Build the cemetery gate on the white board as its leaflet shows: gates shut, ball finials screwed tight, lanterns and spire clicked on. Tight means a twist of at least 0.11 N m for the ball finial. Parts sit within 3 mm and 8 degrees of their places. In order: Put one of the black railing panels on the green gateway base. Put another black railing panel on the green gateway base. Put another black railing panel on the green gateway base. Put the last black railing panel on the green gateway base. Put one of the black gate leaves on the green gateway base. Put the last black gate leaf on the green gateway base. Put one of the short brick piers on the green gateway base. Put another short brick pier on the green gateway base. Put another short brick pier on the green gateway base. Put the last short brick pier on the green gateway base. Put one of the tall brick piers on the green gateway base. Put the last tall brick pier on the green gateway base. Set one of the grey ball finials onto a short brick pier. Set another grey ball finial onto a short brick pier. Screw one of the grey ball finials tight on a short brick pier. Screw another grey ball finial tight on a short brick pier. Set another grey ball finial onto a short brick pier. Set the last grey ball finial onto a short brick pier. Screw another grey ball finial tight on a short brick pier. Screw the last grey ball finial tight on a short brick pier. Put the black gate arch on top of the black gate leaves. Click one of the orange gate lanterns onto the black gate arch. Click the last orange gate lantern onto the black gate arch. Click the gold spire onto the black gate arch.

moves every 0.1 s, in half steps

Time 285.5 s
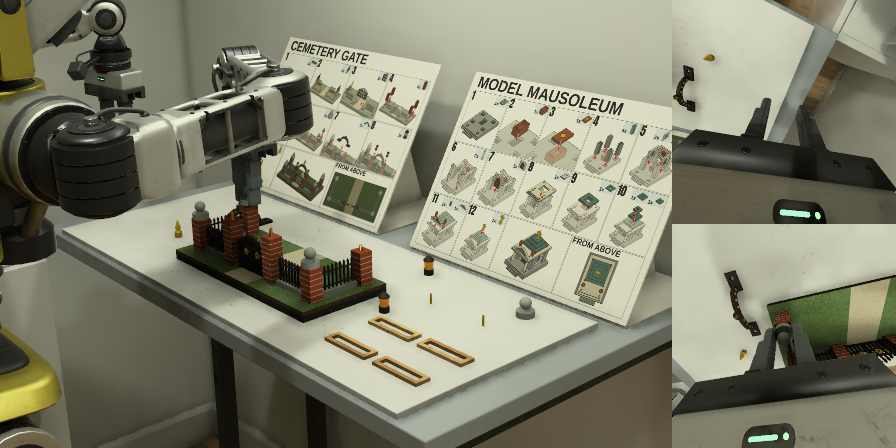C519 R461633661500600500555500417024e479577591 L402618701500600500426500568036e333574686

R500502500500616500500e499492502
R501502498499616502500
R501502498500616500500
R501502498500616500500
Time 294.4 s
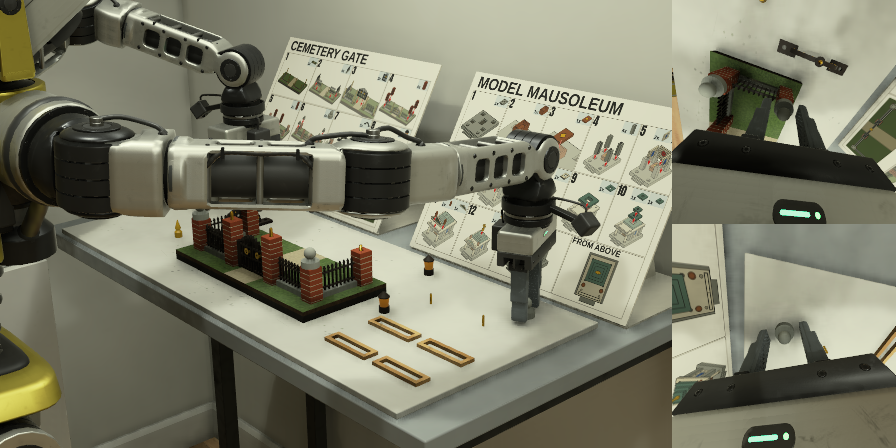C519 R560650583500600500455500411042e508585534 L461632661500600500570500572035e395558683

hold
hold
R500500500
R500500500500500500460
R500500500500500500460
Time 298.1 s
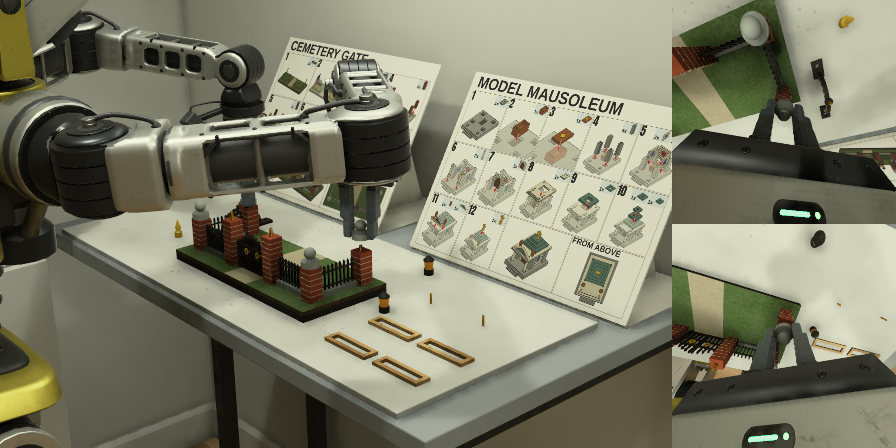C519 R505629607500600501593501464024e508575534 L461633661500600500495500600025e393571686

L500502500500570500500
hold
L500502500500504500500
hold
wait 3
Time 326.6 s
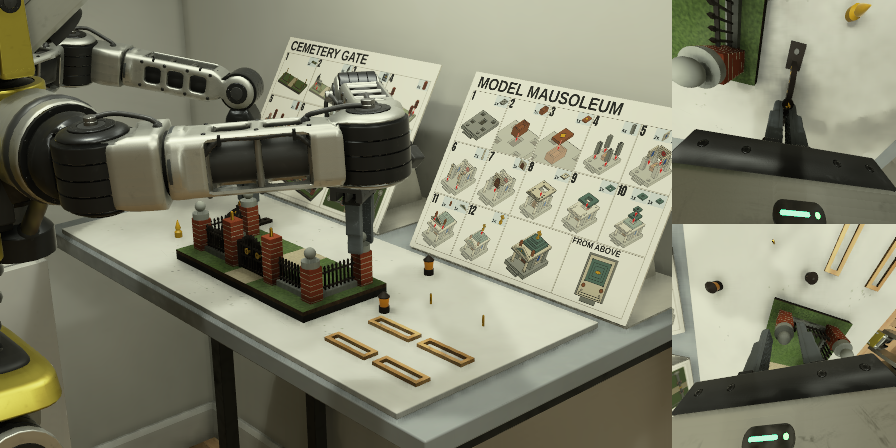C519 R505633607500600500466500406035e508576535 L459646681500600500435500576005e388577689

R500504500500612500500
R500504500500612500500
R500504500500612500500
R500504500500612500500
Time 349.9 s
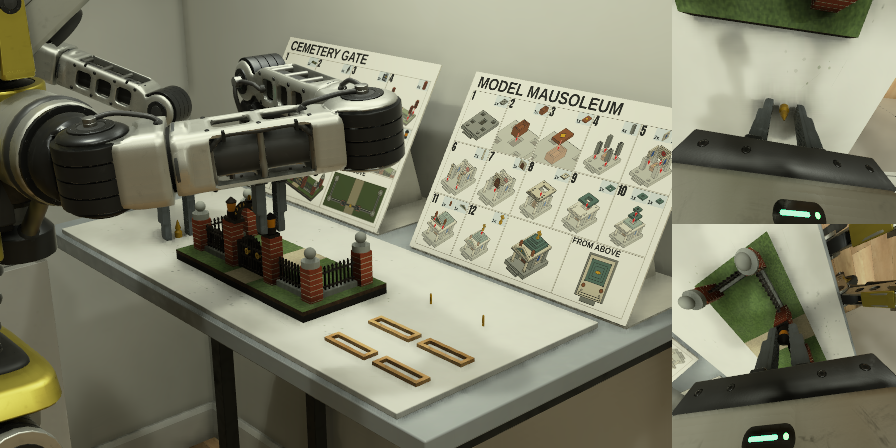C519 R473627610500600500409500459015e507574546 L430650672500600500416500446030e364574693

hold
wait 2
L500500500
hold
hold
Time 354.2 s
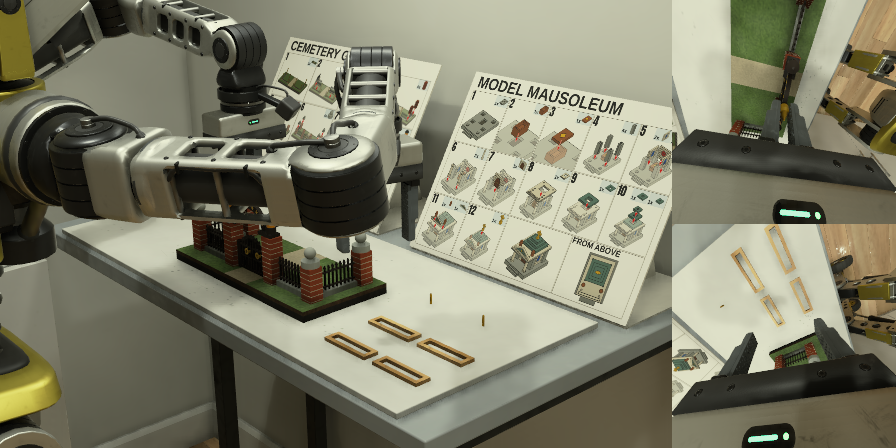C519 R510618569500600500409500459080e500576499 L465618620500600501423501436012e413553668

L500514500
L500520500
L500524500
hold
hold
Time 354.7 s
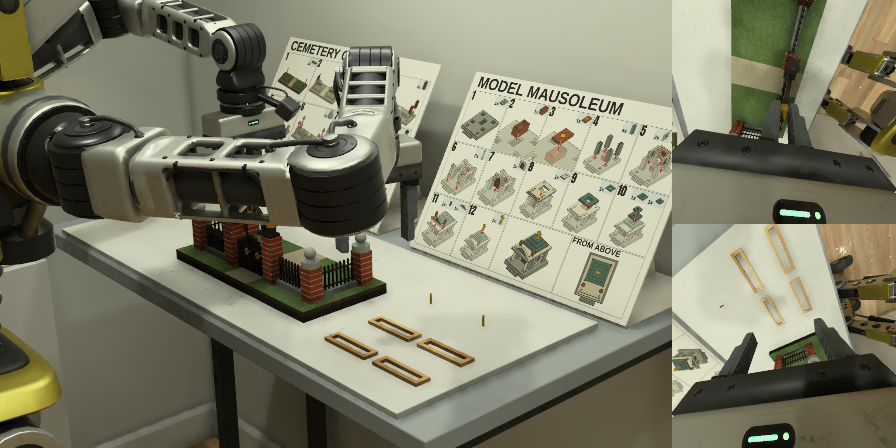C519 R509618569500600500409500459080e500576499 L465618620501600501423501436012e413554668

L500514500
L500506500
L500500500e498494499
L500498500e498492499
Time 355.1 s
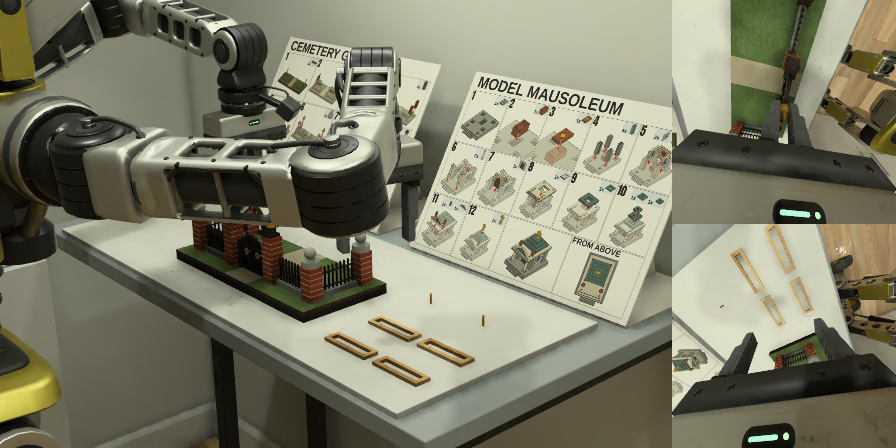C519 R510618569500600500409500459080e500576499 L465618620500600501423500436012e413553668

L498496499
hold
hold
L500496500500500500511
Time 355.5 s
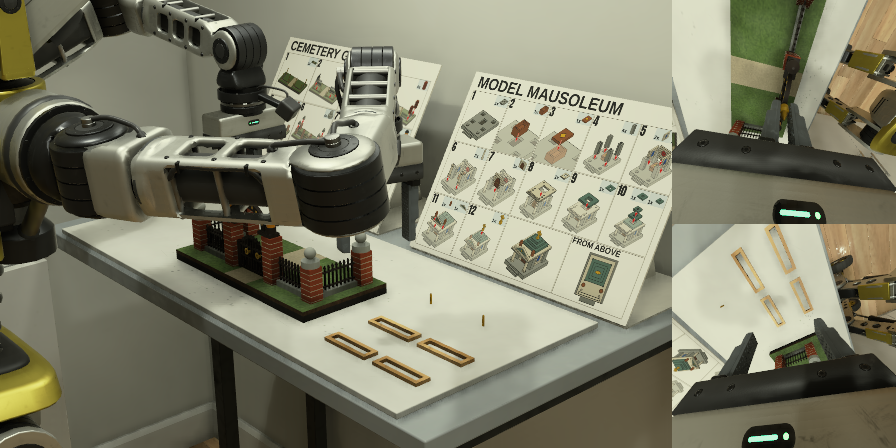C519 R510618569500600500409500459080e500576499 L465618620500600501423500436012e413553668

hold
hold
hold
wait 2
L500490500500500500540
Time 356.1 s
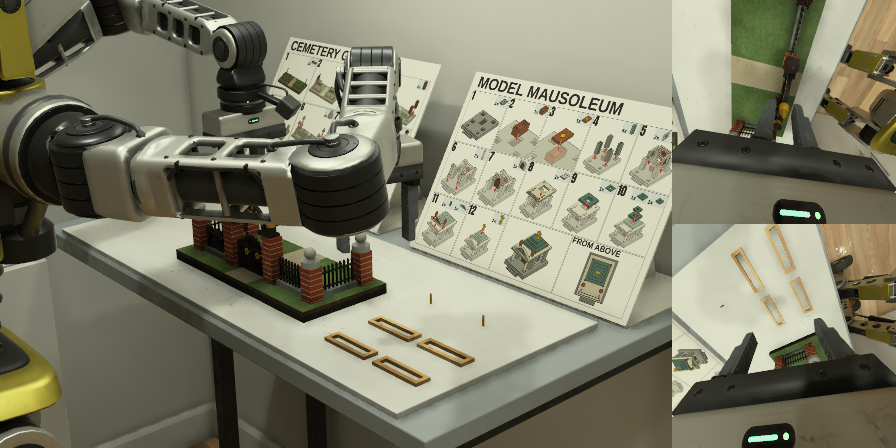C519 R510618569500600500409500459080e500576499 L465617620500600501423500436023e413553668

L500474500500500500540
L499458502500500500540
L495450507499500502518
L484454523
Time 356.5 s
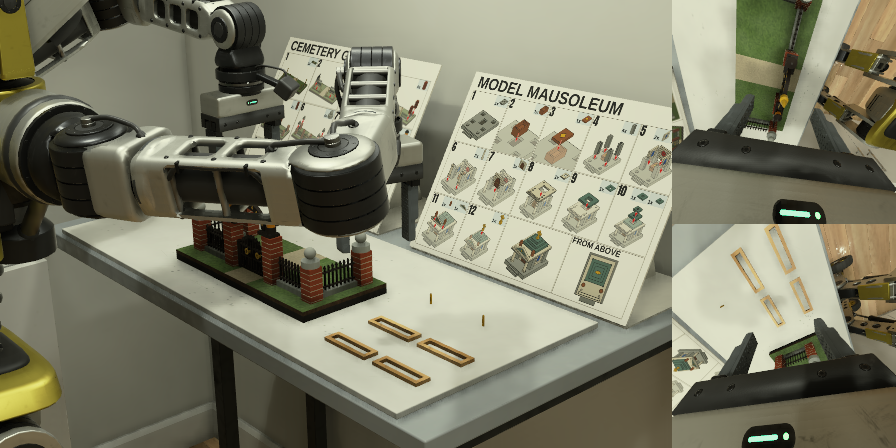C519 R510618569500600500409500459080e500576499 L465609620500600500423500436080e411550668

L470466540e456484528
L451478564e435490545
L439486582e418500555
L432494592500500500500e407510558
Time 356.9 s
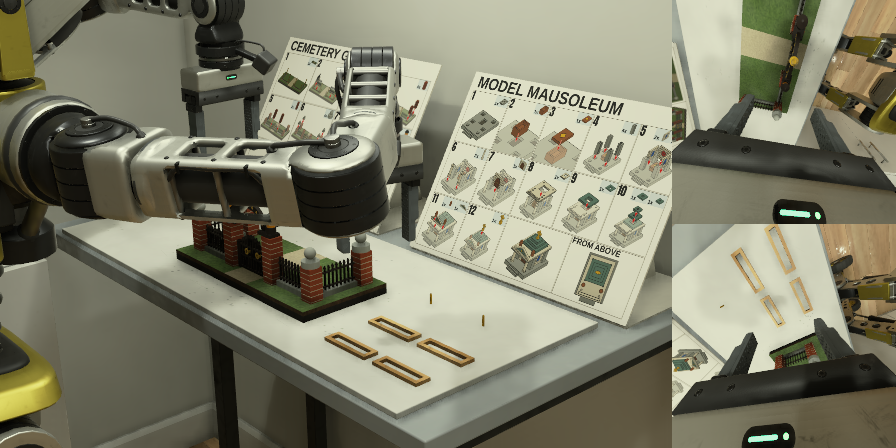C519 R510618569500600500409500459080e500576499 L455604633500600500423500436080e398548677

L430500595e402518554
L430504595e399522547
L430508595e401526539
L431512593e402532530
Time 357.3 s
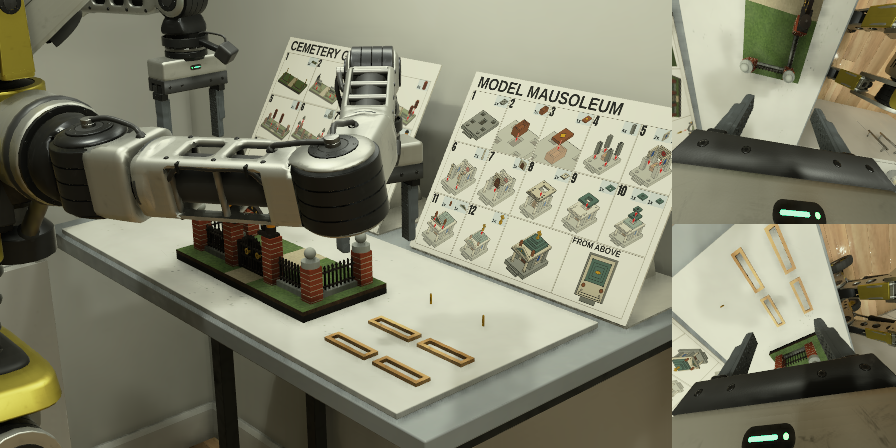C519 R510618569500600500409500459080e500576499 L440604654500600500423500436080e376553687

L432518592e405536522
L437524585e412538515
L442532577e421538509
L455540559e442532504
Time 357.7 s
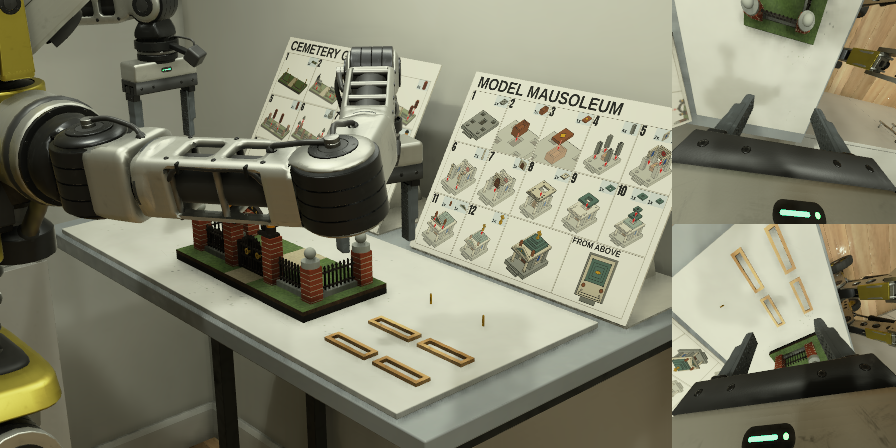C519 R510618569500600500409500459080e500576499 L426609672500600500423500436080e357561691

L469544542500500500500
L483540525
L492530512
L498516503
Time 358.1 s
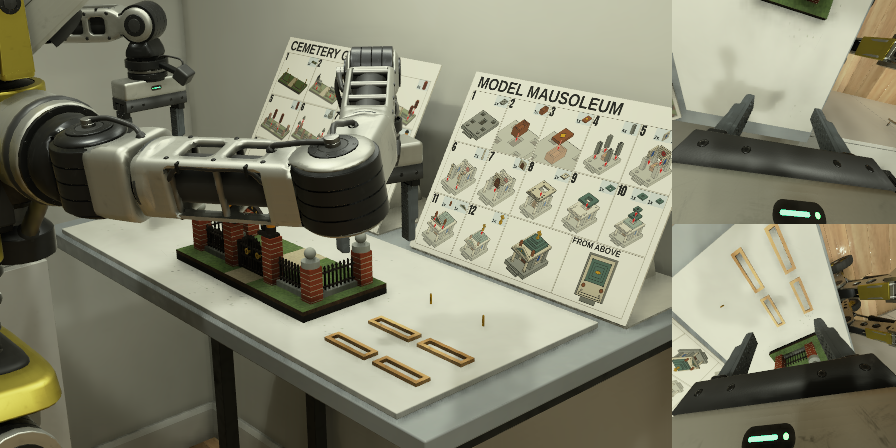C519 R510618569500600500409500459080e500576499 L422618678500600499423500436080e351566691

hold
hold
hold
hold
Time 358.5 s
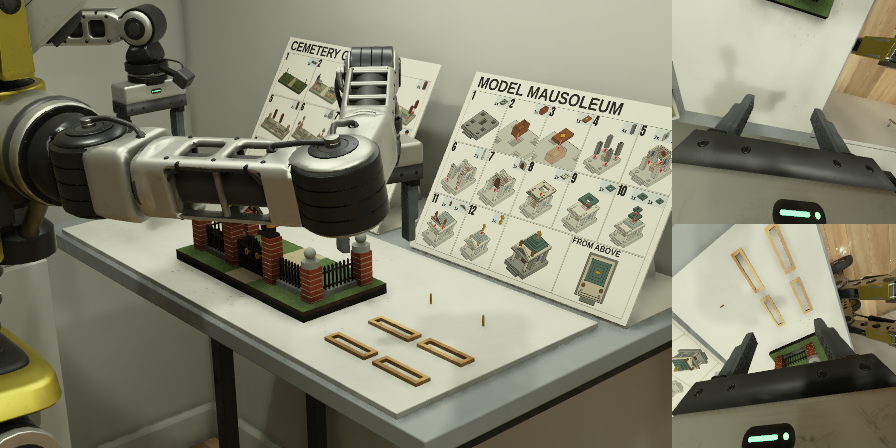C519 R510618569500600500409500459080e500576499 L422618678500600500423500436080e350566691

hold
hold
hold
hold
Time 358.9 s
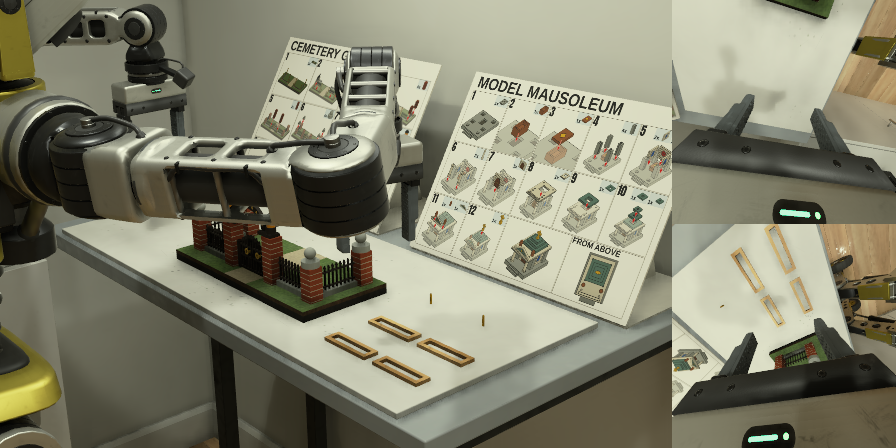C519 R510618569500600500409500459080e500576499 L422618678500600500423500436080e350566691

done
